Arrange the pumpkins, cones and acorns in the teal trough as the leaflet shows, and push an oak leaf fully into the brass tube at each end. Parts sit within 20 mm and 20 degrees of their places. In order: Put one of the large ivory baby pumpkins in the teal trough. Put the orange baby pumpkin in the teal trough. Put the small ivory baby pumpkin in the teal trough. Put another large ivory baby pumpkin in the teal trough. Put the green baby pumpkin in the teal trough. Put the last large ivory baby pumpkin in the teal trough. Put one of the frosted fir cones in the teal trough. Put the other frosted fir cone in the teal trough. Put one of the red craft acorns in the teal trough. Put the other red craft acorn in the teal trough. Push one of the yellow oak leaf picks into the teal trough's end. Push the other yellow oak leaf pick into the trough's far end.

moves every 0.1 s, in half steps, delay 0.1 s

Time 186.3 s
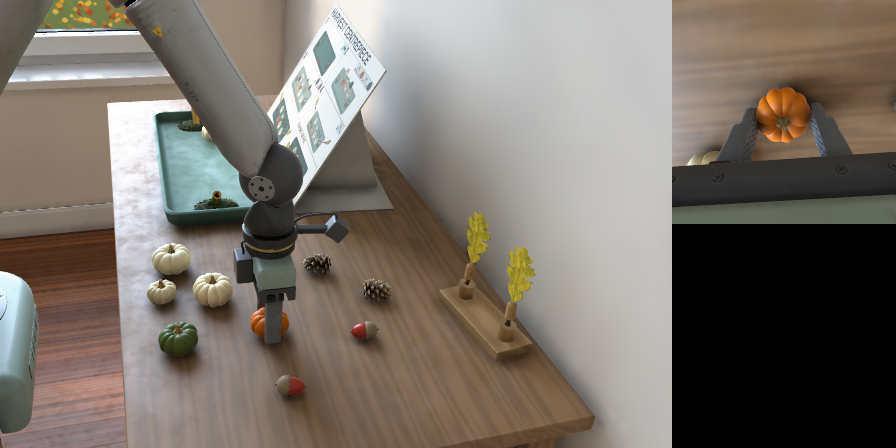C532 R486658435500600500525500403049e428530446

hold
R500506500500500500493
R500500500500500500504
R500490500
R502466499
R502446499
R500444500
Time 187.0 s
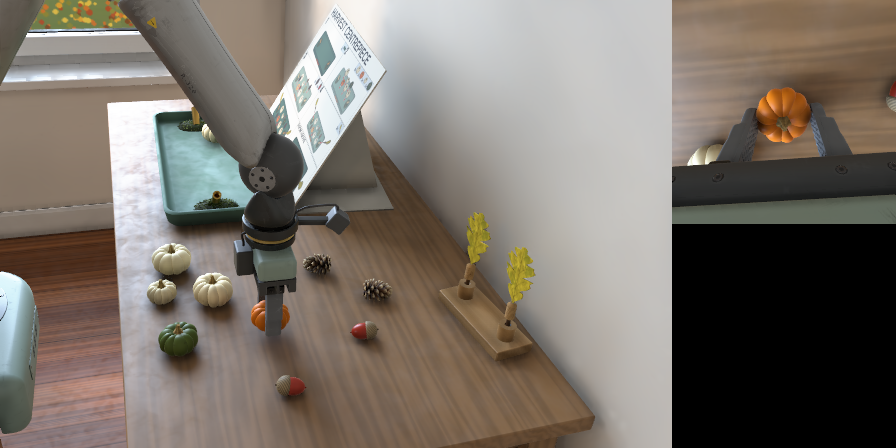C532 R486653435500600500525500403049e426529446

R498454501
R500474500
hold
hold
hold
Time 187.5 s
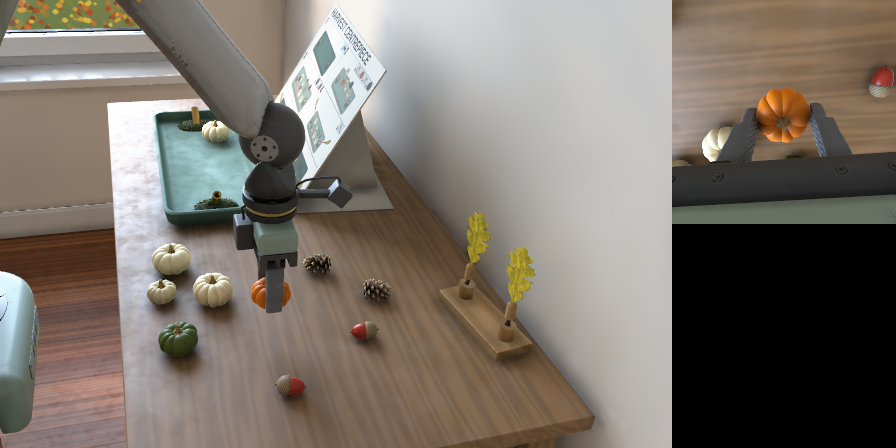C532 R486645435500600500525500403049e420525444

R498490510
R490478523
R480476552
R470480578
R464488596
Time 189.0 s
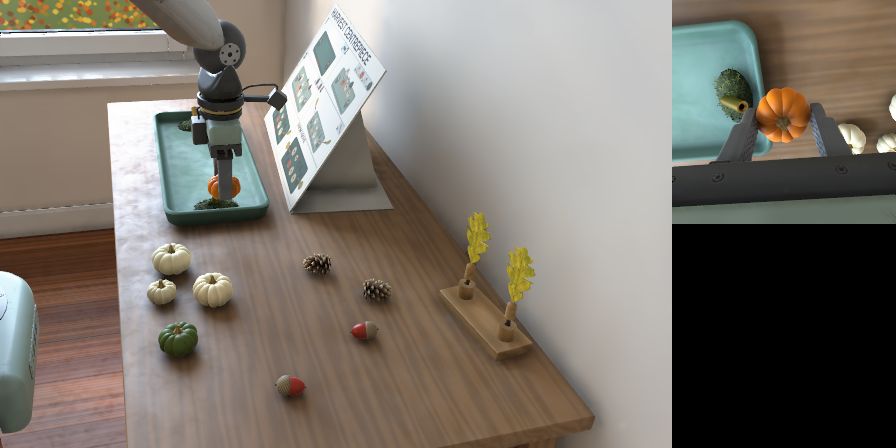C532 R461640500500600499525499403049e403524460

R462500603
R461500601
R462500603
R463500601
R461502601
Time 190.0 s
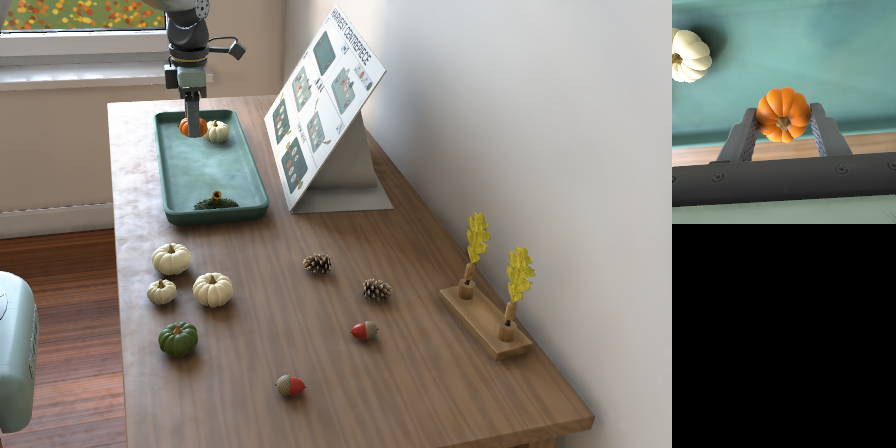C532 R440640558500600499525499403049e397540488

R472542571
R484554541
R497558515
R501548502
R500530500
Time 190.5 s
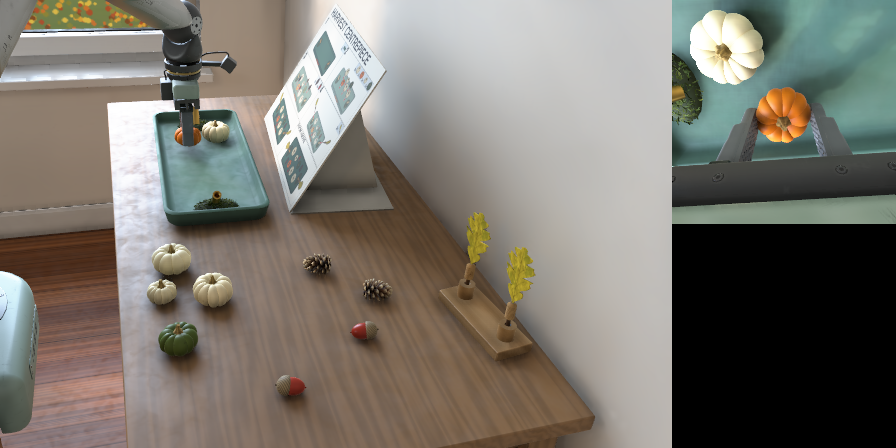C532 R435653571500600500525500403049e396553500

R500514500
R502506499500500500510
hold
R500506500
hold
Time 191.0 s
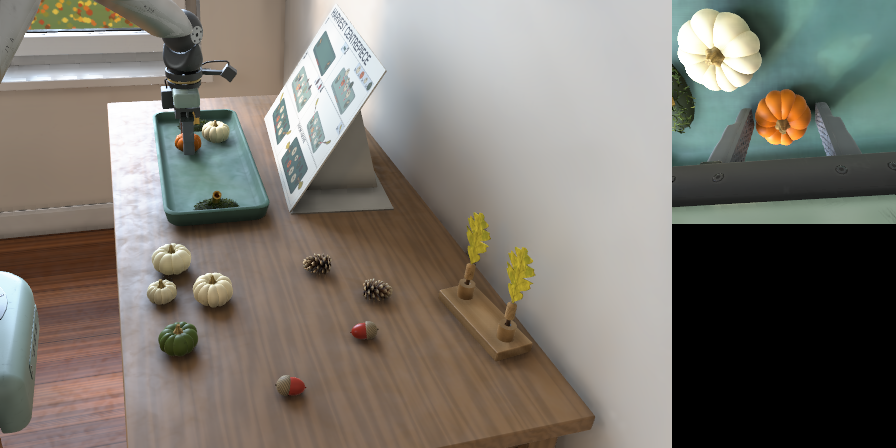C532 R435656571500600500525500403059e397555501

hold
hold
R500484500
R500466497
R502448490
R502440478
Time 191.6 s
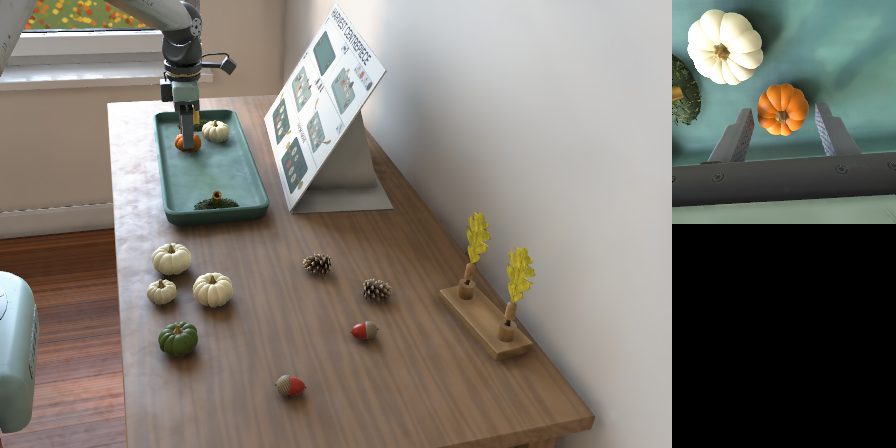C532 R435651570500600500525500403059e396553500

R506446447501502502500
R508462417500504503505
R509478400500506503500
R509492393497506503500
R510498392497508503500
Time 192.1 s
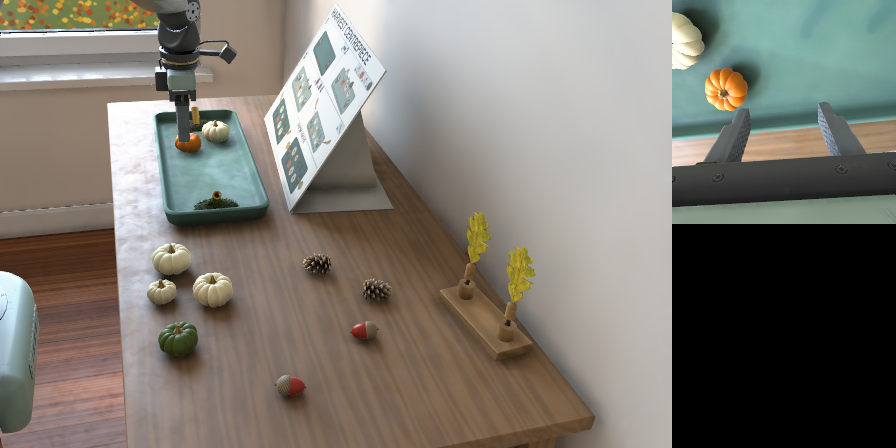C532 R437641550498600500522501402064e395538486

R510500394498508504500
R509498393498508504500
R510498392500506503500
R510500392500506503500
R510500392498508504500
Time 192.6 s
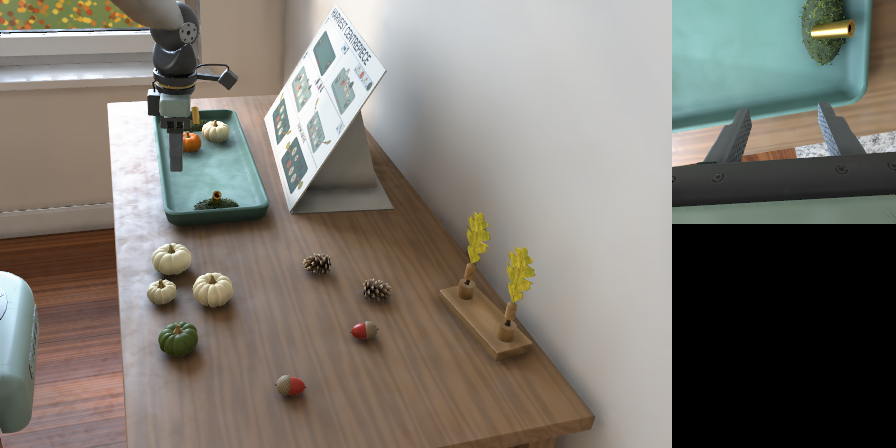C532 R439640520496600500515501401064e395526469

R509500393498508504500
R510500394497508503500
R510500394497506503500
R509500393500506503500
R509500393500508503500
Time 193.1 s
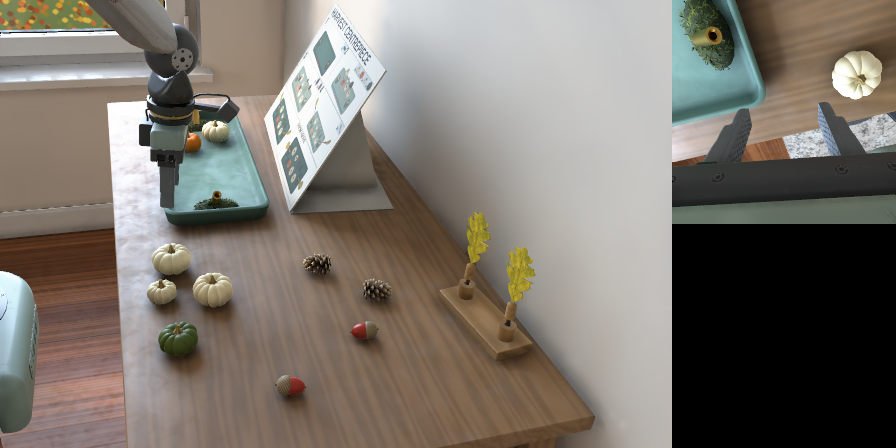C532 R442641490493600500508500400064e395520452

R510500394498508504500
R512502393498506504500
R510506394500506503500
R507512407498506501500
R507518425498504501500
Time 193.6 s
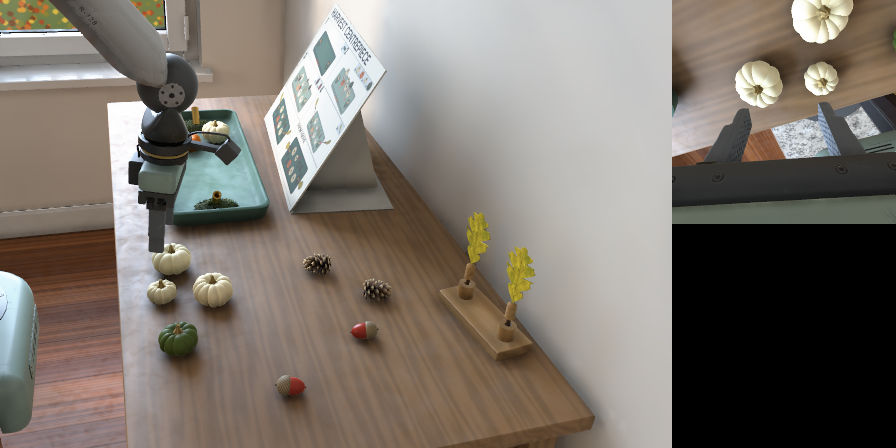C532 R445641460490599501502501400064e394517438

R505522452498502501500
R504520476
R501512492
hold
hold
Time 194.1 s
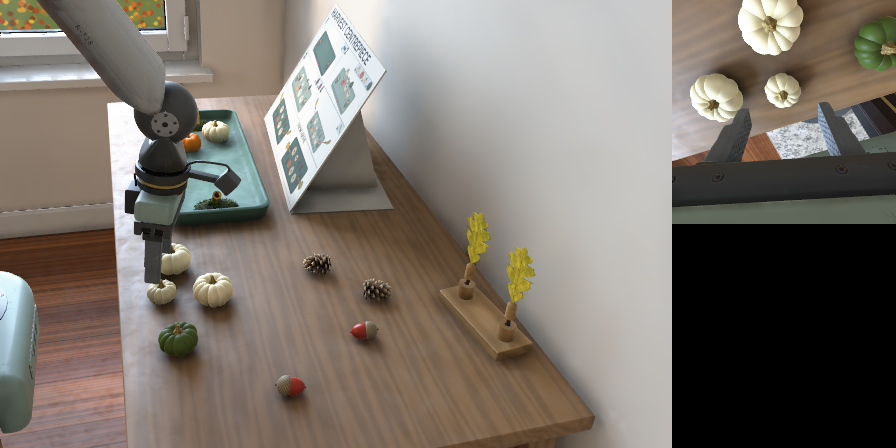C532 R446646451489599500500500400064e397517439

hold
hold
R501516502
R501534502
R500546500
R499550498500500500489
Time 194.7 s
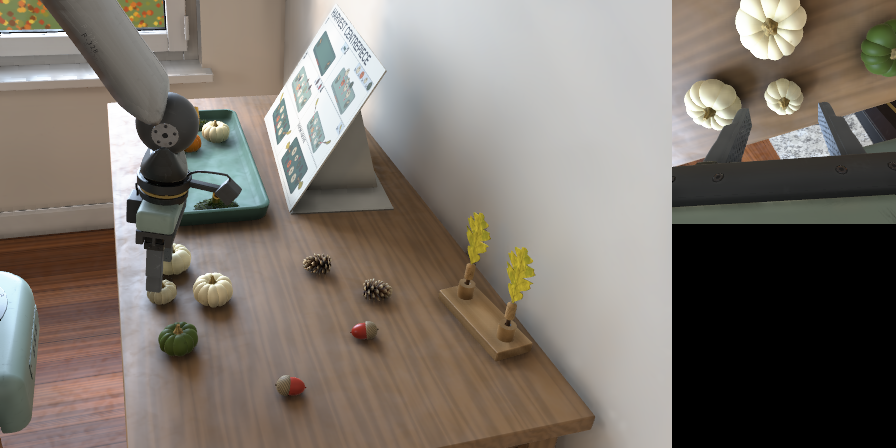C532 R446651451489599500500500400064e400518442

R500542500
R500526500500500500479
R500512500
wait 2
R500506500500500500491
R500500500
R500490500
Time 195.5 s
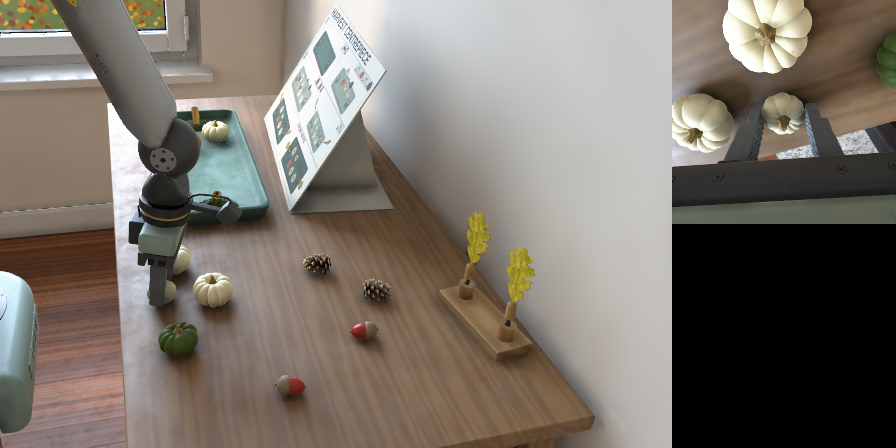C532 R446658451488599500500500400040e407522449

R500468500
R500446500
R500444500
R500456500
R500476500
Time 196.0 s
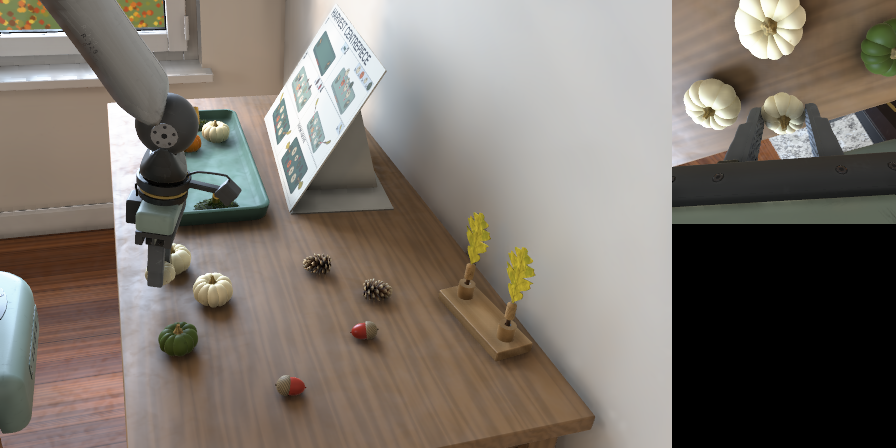C532 R446648451489599500500500400040e398518441

hold
R500500500
hold
R501498502
R502488509
R501480520
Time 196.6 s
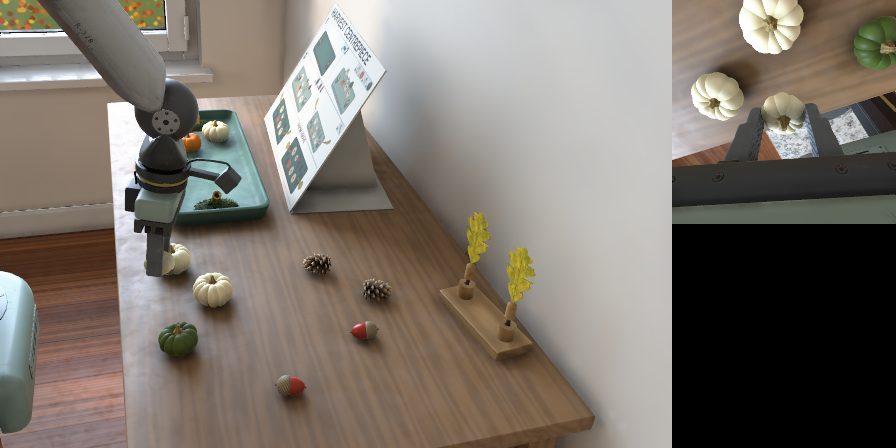C532 R446645451489599500500500400040e396517438

R500478548500498500500
R504480579500496500500
R505488596500494500500
R505494601500492500500
R504498604500492500500
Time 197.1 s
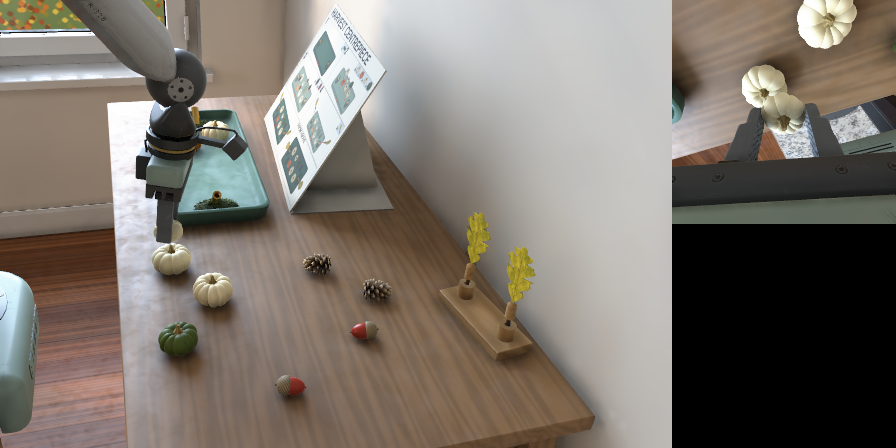C532 R447640468489599499503500400040e395517442

R506500606502492499500
R506500603503492500500
R506500603503492500500
R506500603500492500500
R506500606500494500500
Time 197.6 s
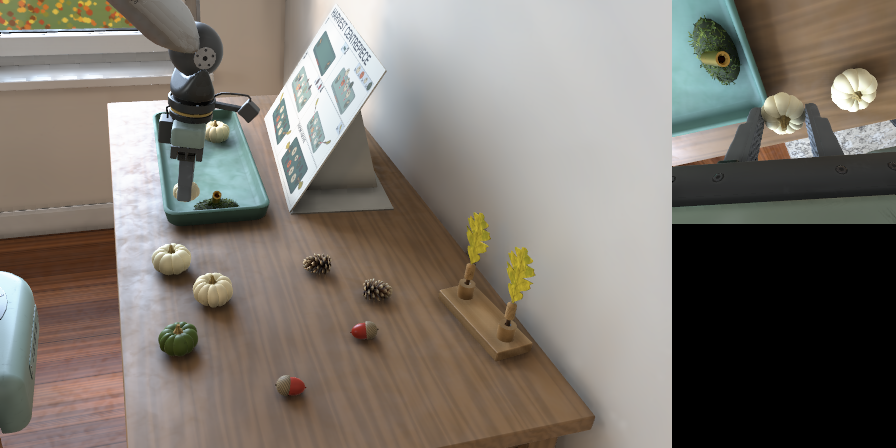C532 R448640497489599499511500401040e398522458

R506502603502494499500
R506502603502492499500
R506500603502492499500
R506500606501492502500
R504500604501492502500
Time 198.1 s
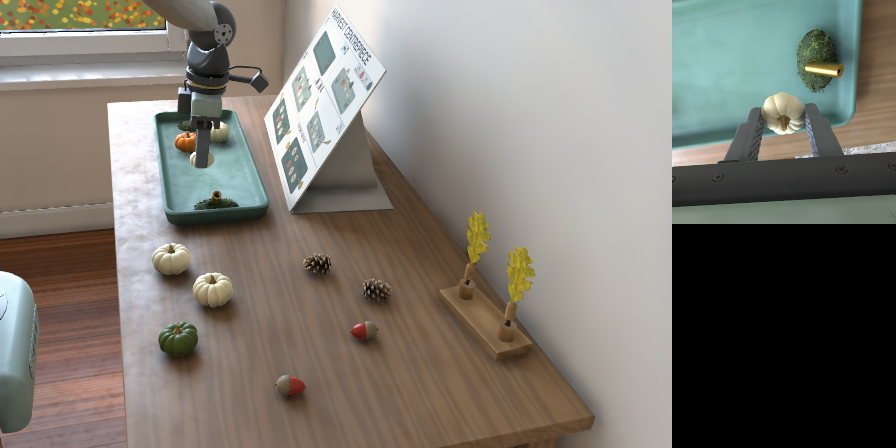C532 R450640526489599498518499402040e401532476

R508502602502494499500
R506506603502494499500
R506516600502492499500
R505532586
R503544564
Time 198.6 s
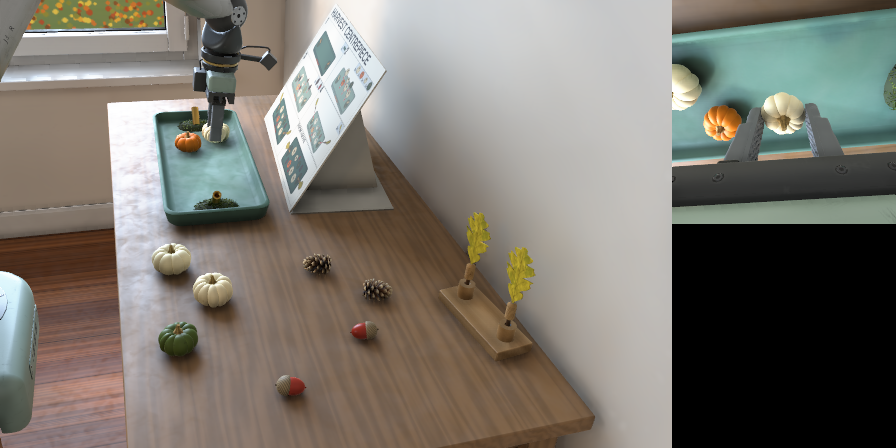C532 R451641555489599497525499403040e405547492

R503554536
R503556510
R502542499
R500526500
R500514500
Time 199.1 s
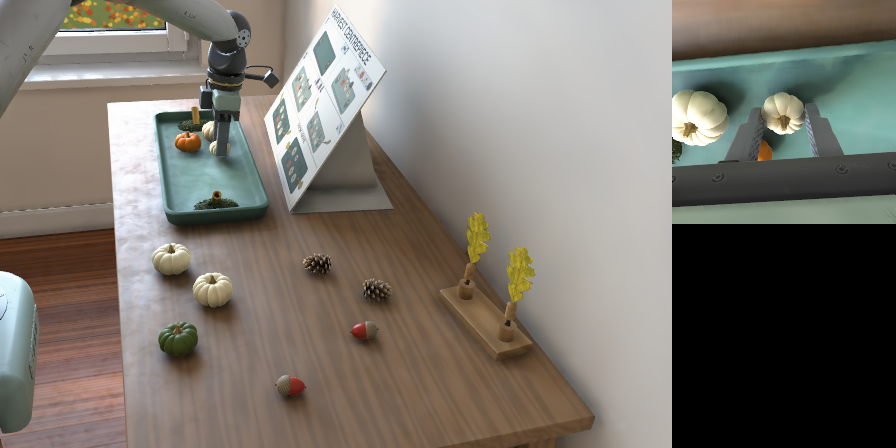C532 R452654564490599497525500403040e408558500

R500508500500500500510
hold
hold
hold
hold
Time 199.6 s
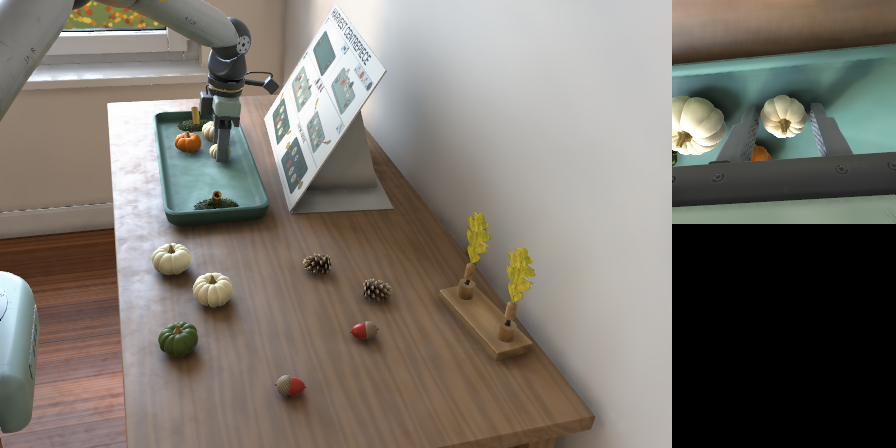C532 R452657564490599497525500403050e408559501

hold
R500484500
R499468498
R498448491
R498440478
R498446450
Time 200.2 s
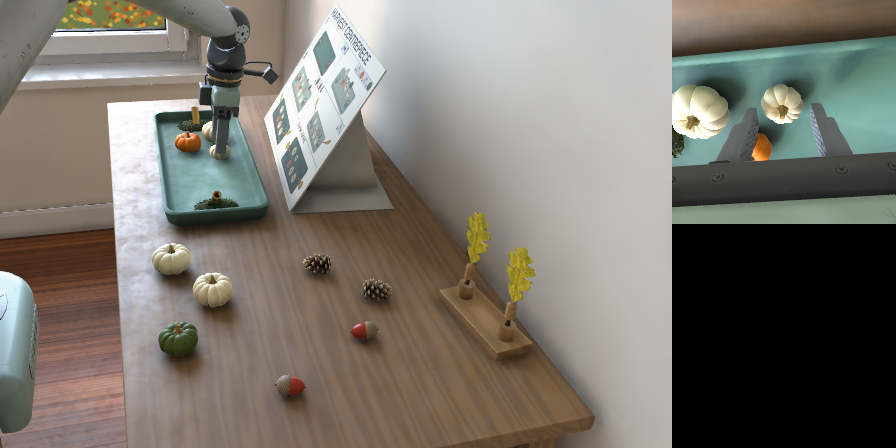C532 R451650563490599497525500403050e407555499

R496462418499500498531
R495478401500500497500
R494490397500498497500
R494496394499500496500
R493498393499500496500
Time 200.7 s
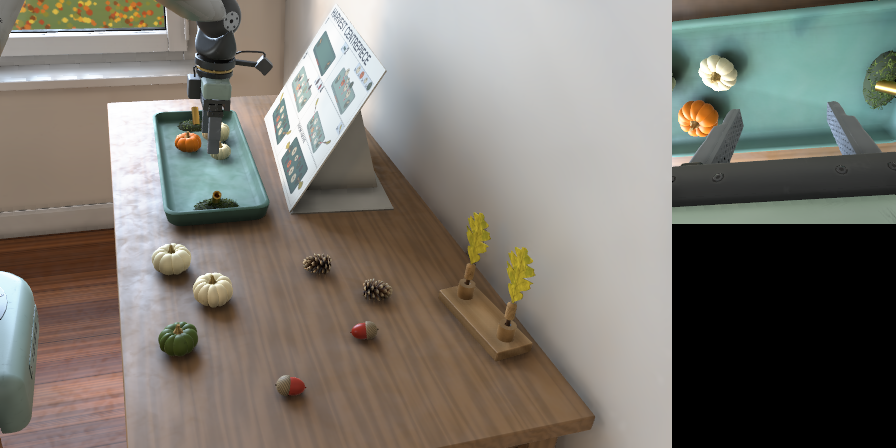C532 R450641541491600498526500403081e402538484

R493500393500500497500
R494500394500500497500
R494500394500500497500
R493500395500500497500
R494500394499500496500
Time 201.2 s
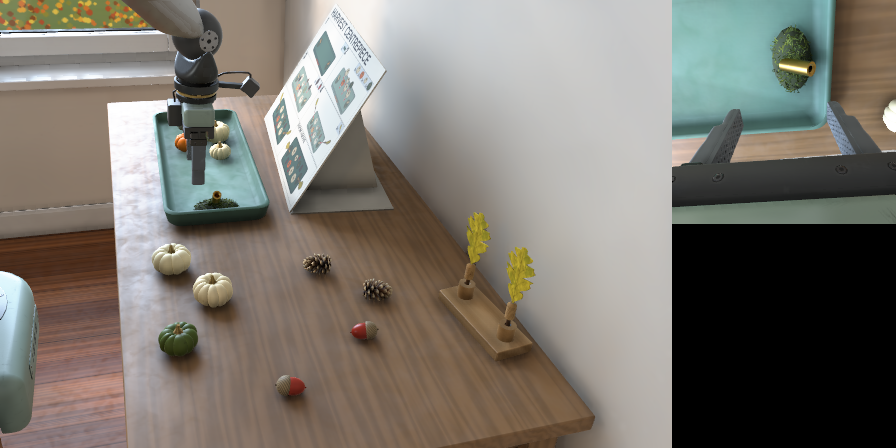C532 R448641511495600499526501403081e398525465

R494500394499500496500
R493502395500500497500
R492506398500500497500
R494512410
R497518426499500498500
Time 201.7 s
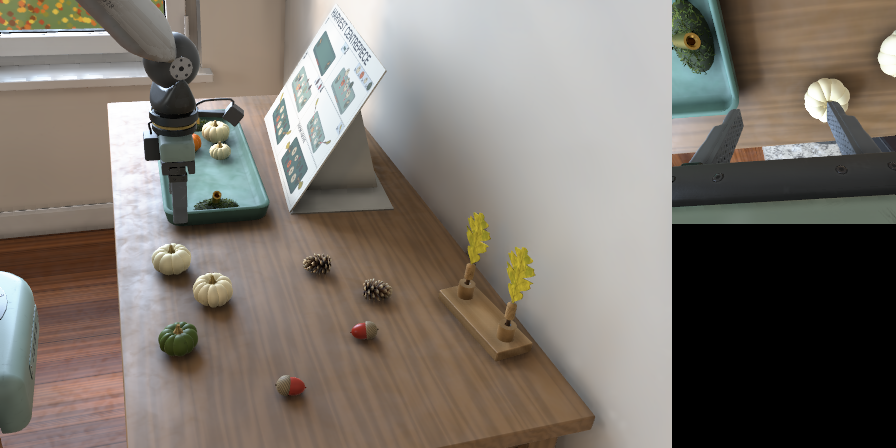C532 R447641482499600500526501403081e394518447

R498520453
R498520478499500498500
R499512493
hold
R500500500
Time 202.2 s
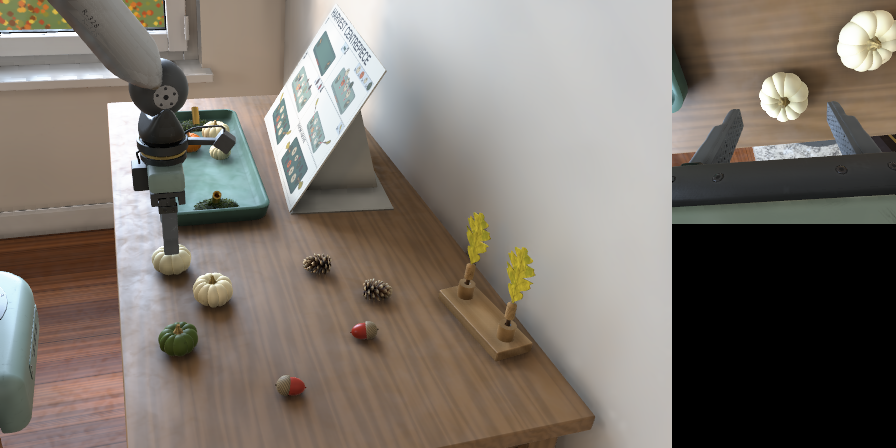C532 R446646471500600500526500403081e394518444

hold
hold
hold
R500516500
R500532500
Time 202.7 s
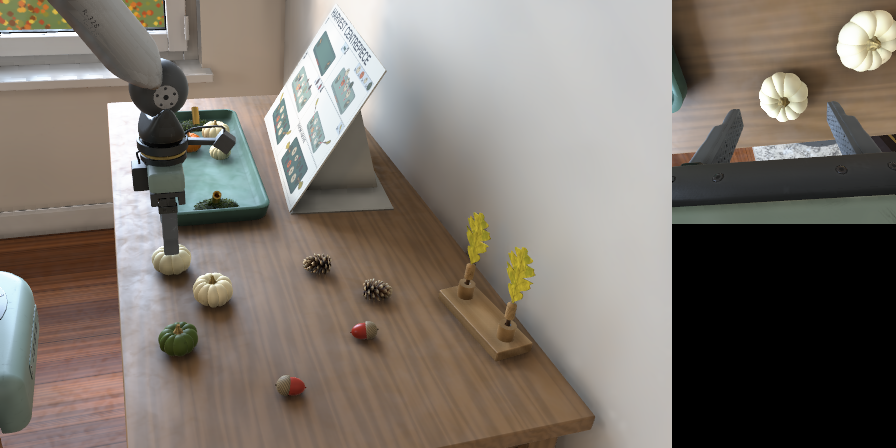C532 R446646471500600500526500403081e395518444

R500546500
R500550500500500500489
R502540499
R500524500500500500476
R500510500
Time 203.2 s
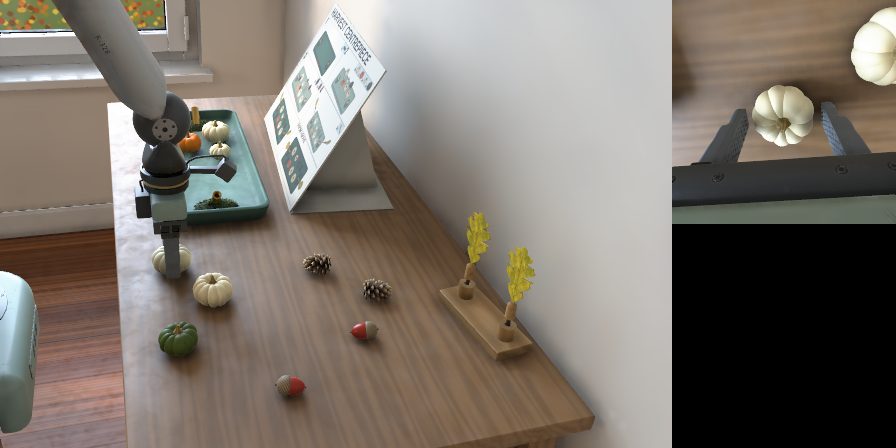C532 R446658470500600500526500403057e401522454

R500506503
hold
R500506503500500500493
R500500503500500500504
R498490501
R500466500
R500446500
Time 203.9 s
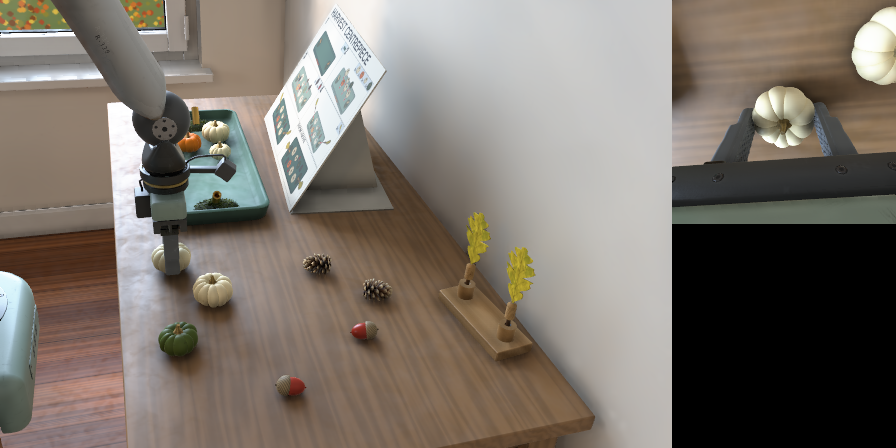C532 R446656471500600499526500403055e401522454

R500444500
R502456499500500500500
R502476499
R500492500
hold
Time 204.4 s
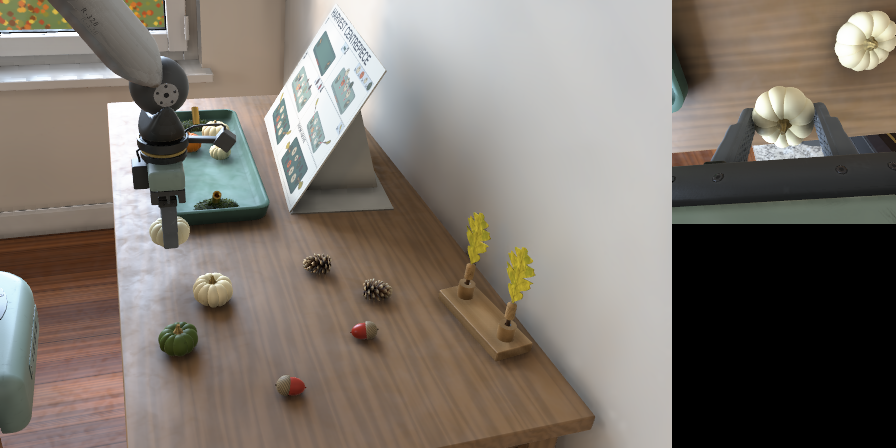C532 R446645470500600500526500403055e394518443

hold
R499490508
R498480522
R496478549
R496482578
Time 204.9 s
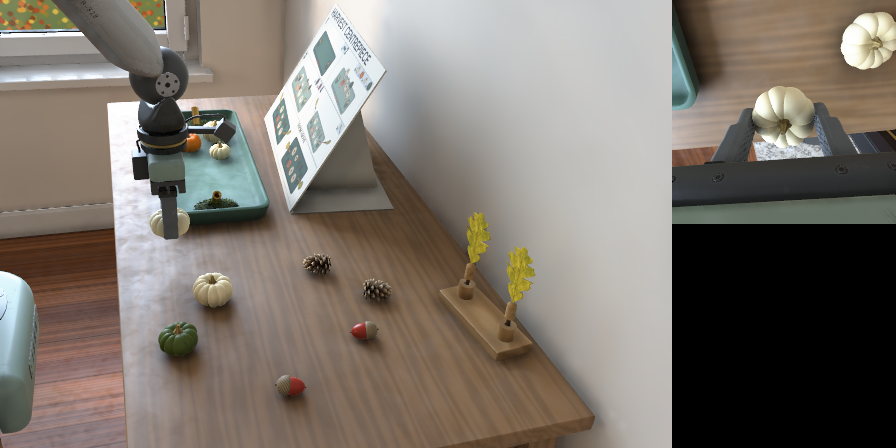C532 R446642474500600500525500403055e393517442

R494488595
R492494602
R493498603
R493500603
R492500602
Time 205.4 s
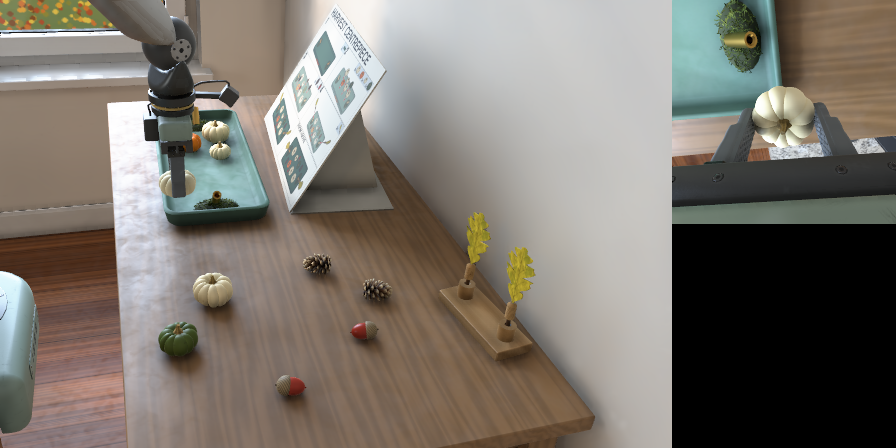C532 R444640501500600499525499403055e393520455

R490500603
R493500603
R493502603
R493506603
R492514599
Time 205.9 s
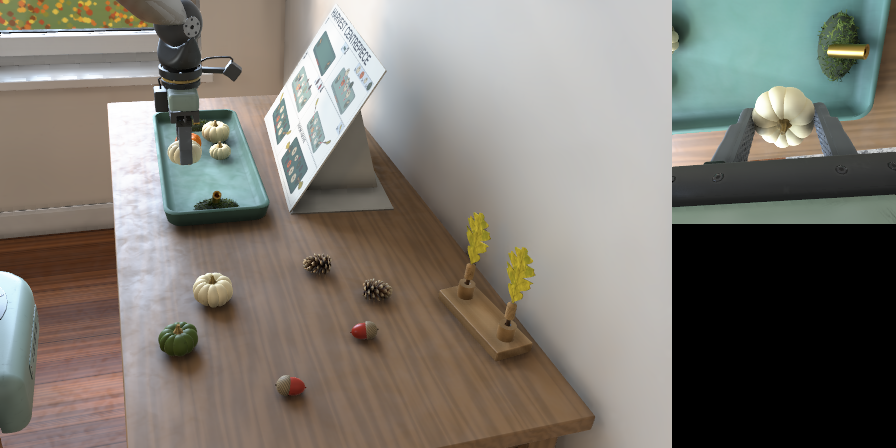C532 R442640530500600499525499403055e394528472

R492530583
R496544562e515540547
R499552534
R502554512
R501542502
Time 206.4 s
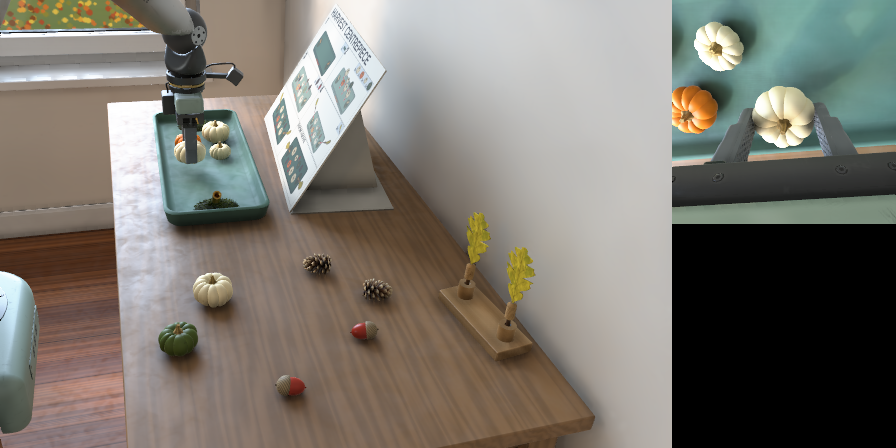C532 R440651547500600499526500403055e396540487

R502526499
R500512497
R499506498500500500510
hold
R500504500
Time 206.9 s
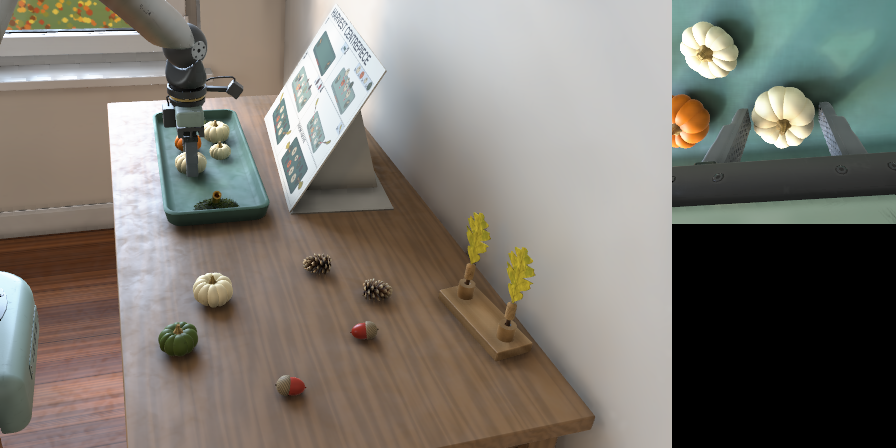C532 R440656547500600500525500403065e397542490

hold
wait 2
R500486500
R502470499
R502452493
R502440480
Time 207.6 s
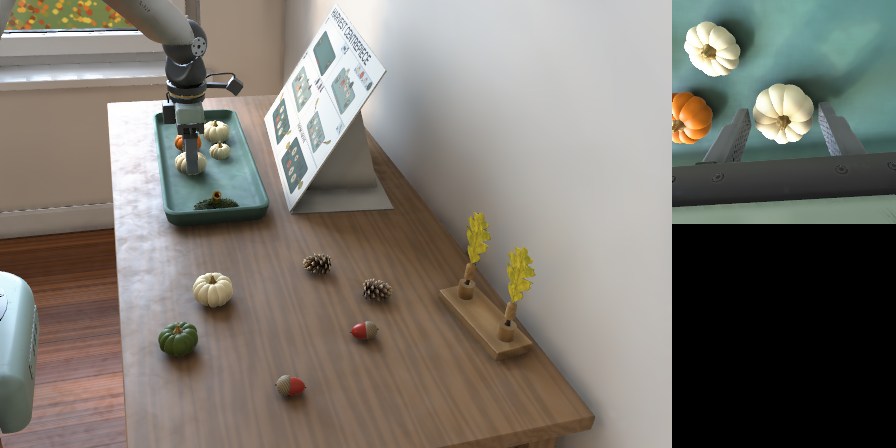C532 R440653547500600500526500403065e397541489

R505446452
R509462426500500500509
R514478409
R513490402
R514496399
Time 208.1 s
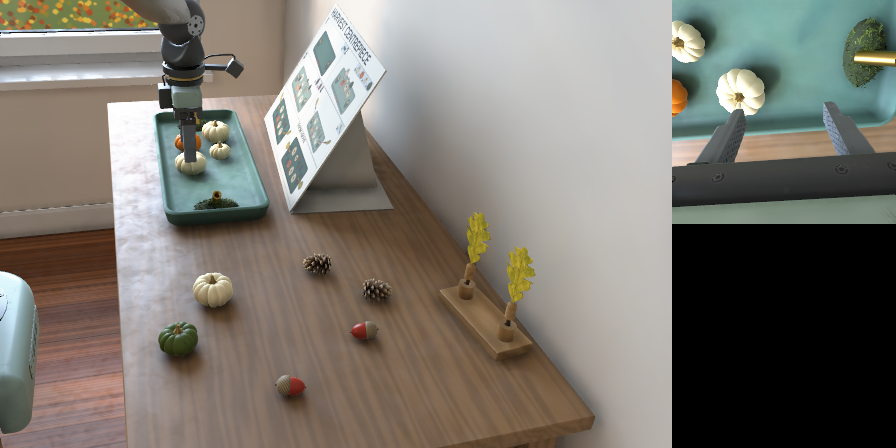C532 R443641532500600500526500403074e395530475

R512498398
R512500398
R512500400
R514500399
R515500398
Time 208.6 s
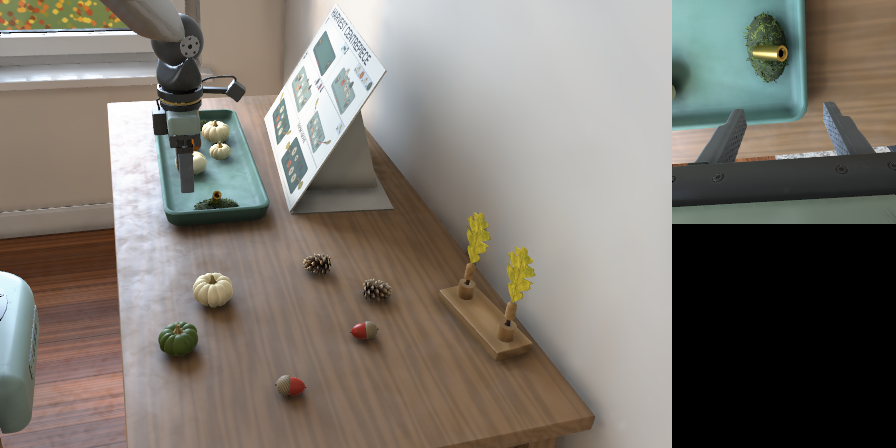C532 R446640503500600501526501403074e395522458

R515500401
R514500399
R514500399
R514500399
R514500399
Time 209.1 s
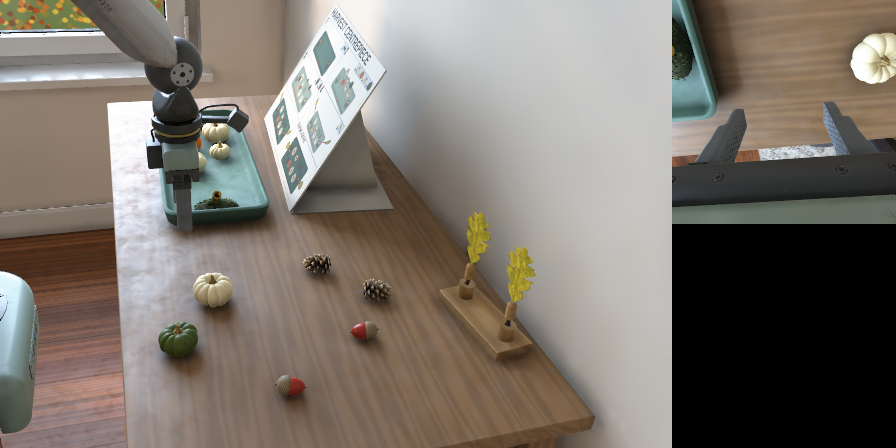C532 R450640475500600501526501403074e394518443

R514500399
R515500401
R514500399
R512504400
R513508402
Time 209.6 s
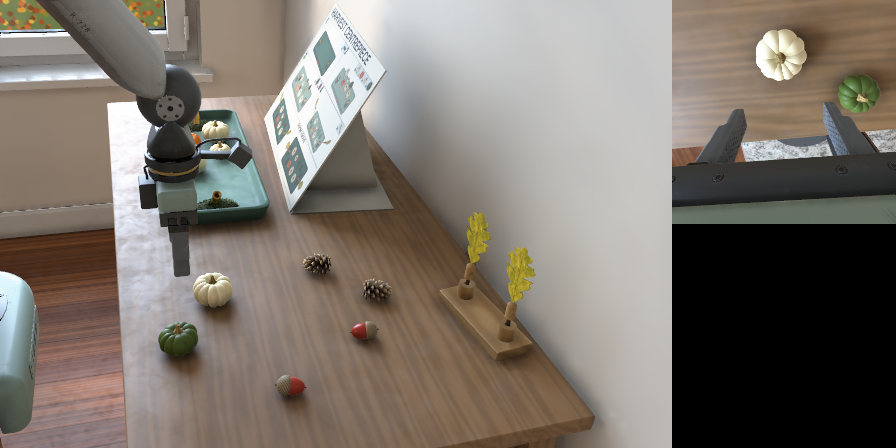C532 R454640447500600501526501403074e393516433

R513514415
R510518433
R506520459
R502520480
R502512493
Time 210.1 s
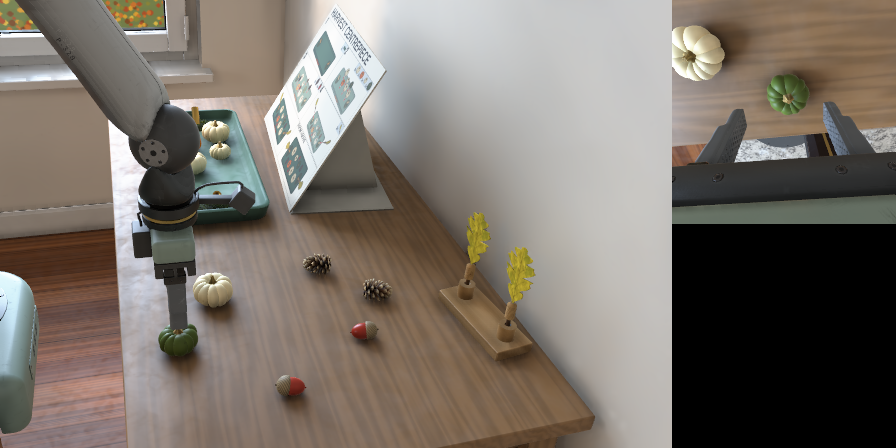C532 R457644426500600500526500403074e398517433

hold
R500500500
hold
R500502500
R498516501
R498532501
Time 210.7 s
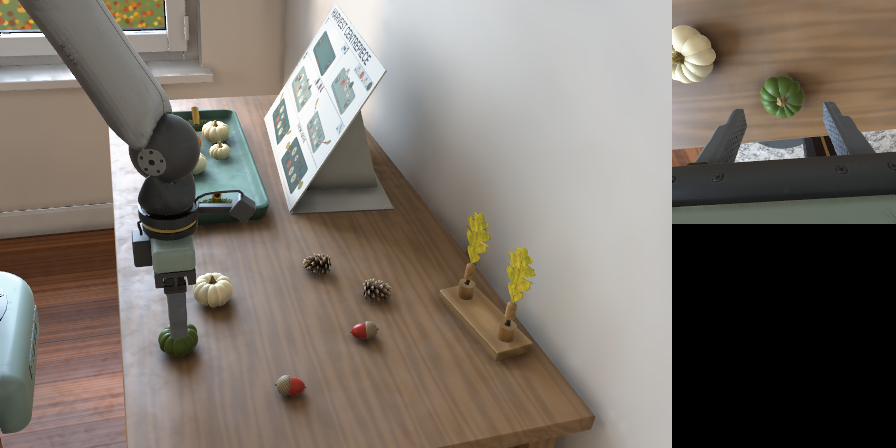C532 R457646425500600500526500403074e400517434

R501544502
R501550502500500500489
R500540500
R499524498500500500473
R498512501
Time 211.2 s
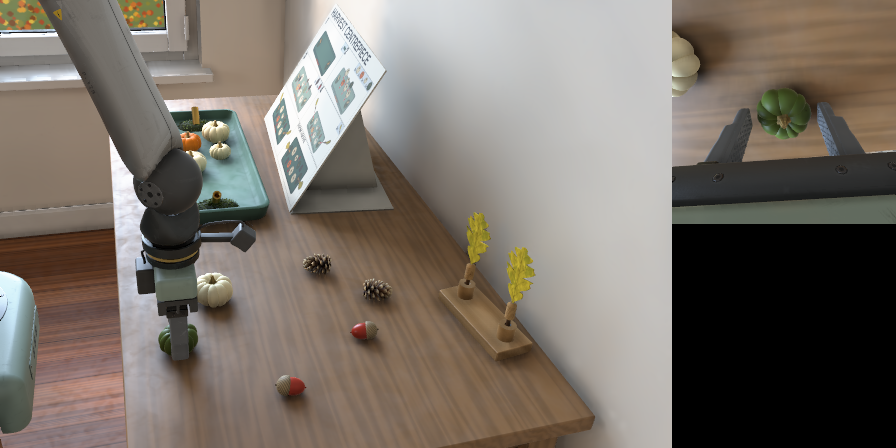C532 R457657425500600500525500403063e412522440

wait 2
R500508500500500500492
R500502500
R500492500
R498468501
R500446500
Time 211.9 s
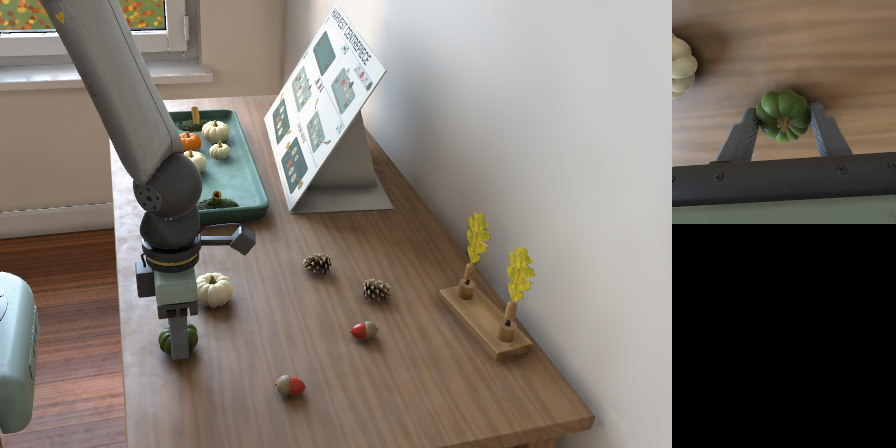C532 R457657425500600500525500403049e412522440

R500444500
R500456500
R500476500
R502492499
hold
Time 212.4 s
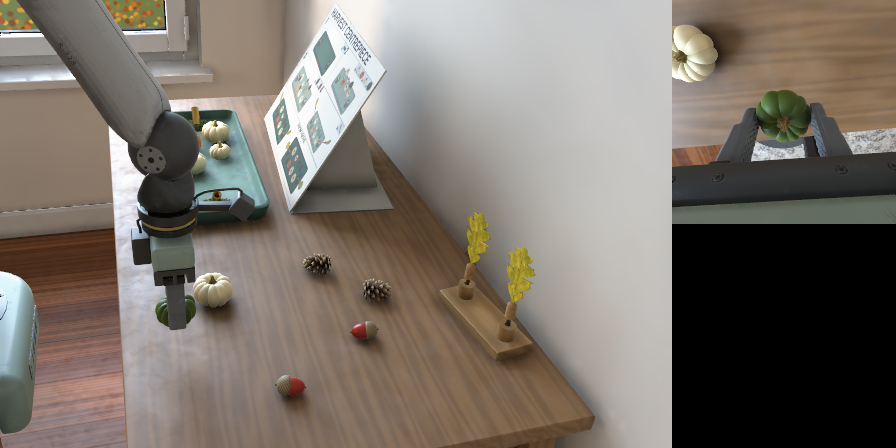C532 R457645425500600500525500403049e399517434

hold
R500490510
R499478524
R499476552
R501480581
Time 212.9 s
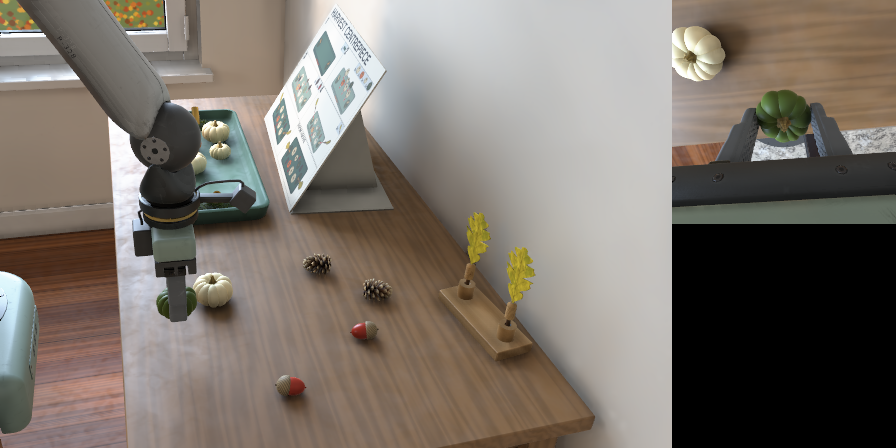C532 R457643428500600500525500403049e397517432

R502488598
R499496604
R498498607
R501498607
R501500607
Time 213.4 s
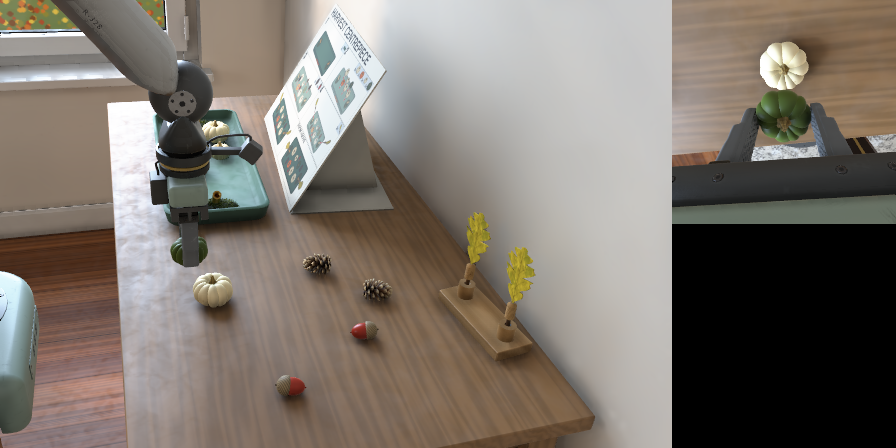C532 R457640454500600499525500403049e395517438

R500502608
R500500608
R501500607
R500500605
R500500605
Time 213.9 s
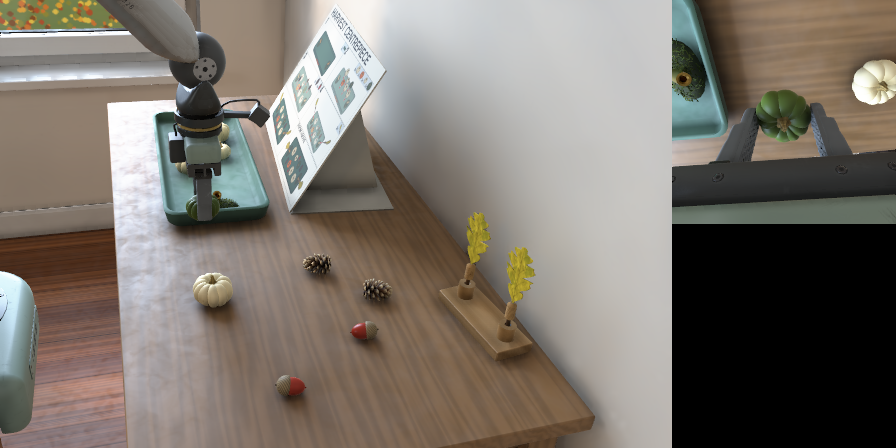C532 R457640484500600500525500403049e398521453

R501500607
R501500607
R500500608
R500502605
R500506605
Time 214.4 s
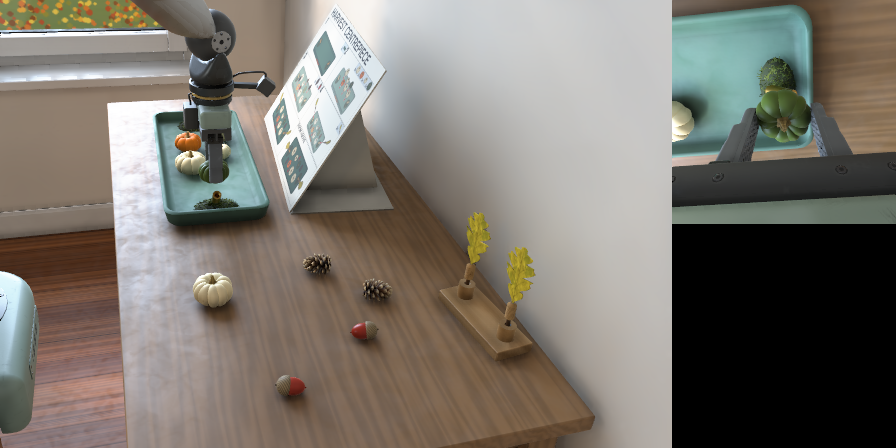C532 R457640514500600500525500403049e399528470

R500512602
R500528590
R500544570
R501554540
R503556513
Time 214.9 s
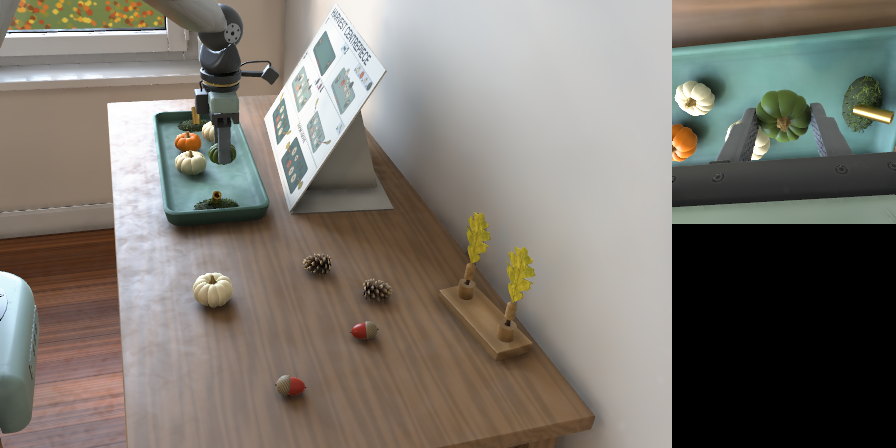C532 R457646540499600499525500403049e402540486

R501544502
R499528498
R500514497
R500508497500500500510
hold
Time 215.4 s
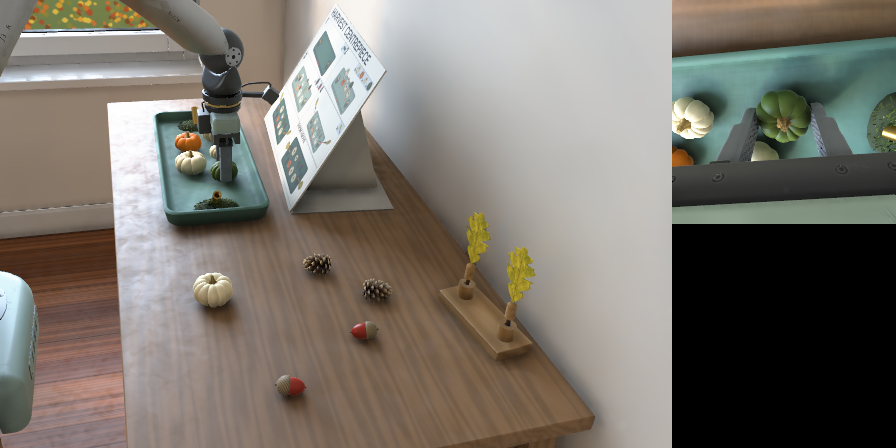C532 R457655542500600500525501403049e404545490

R502508499
hold
hold
hold
R500486500
R499470498
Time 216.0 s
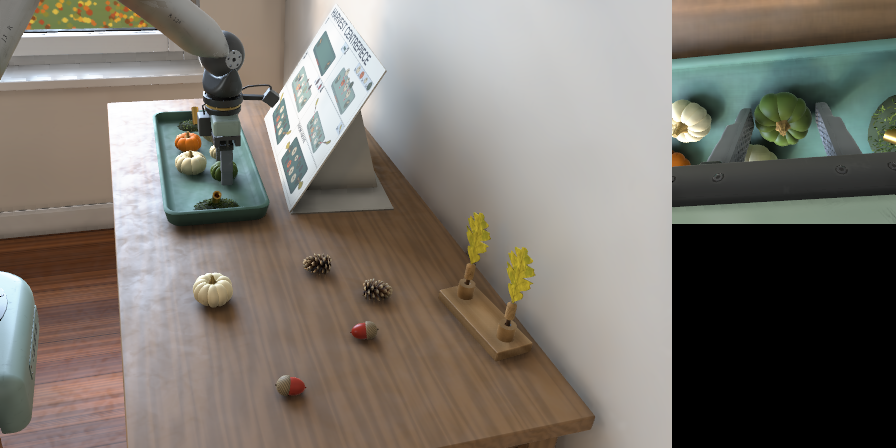C532 R457656542500600500525500403059e404545491

R499450493
R501440482
R504446453500502500500
R507462425500506500521
R510478407500508500500
